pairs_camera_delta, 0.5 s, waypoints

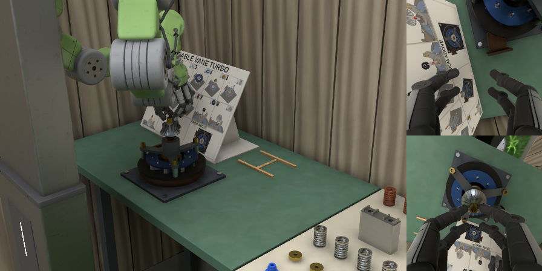R -89 -60 1613, 3 92 40, -88 -16 44, 19, tips 19 -18 147, 18 17 146, -18 16 146, -18 -16 146. L -93 -92 1805, 3 92 39, -91 19 -37, 53, tips 18 34 147, 18 -34 147, -18 -34 146, -18 34 147. Base. Camera 773, -3 -92 -40

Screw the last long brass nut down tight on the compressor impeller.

R: position x=-18 y=+1 z=-1 rotation rx=-2.2 ry=-58.6 rz=-25.3 grip=-1 thumb thumb_x=+0 thumb_y=+0 thumb_z=+0 index index_x=+0 index_y=+0 index_z=+0 middle middle_x=+0 middle_y=+1 middle_z=+0 ring ring_x=+0 ring_y=-1 ring_z=+0 | L: position x=+0 y=+0 z=+0 rotation rx=+0.1 ry=+0.0 rz=+0.0 grip=+1 thumb thumb_x=+0 thumb_y=+0 thumb_z=+0 index index_x=+0 index_y=+0 index_z=+0 middle middle_x=+0 middle_y=+0 middle_z=+0 ring ring_x=+0 ring_y=+0 ring_z=+0 | base forward=+0 left=+0 turn_left=+0.0
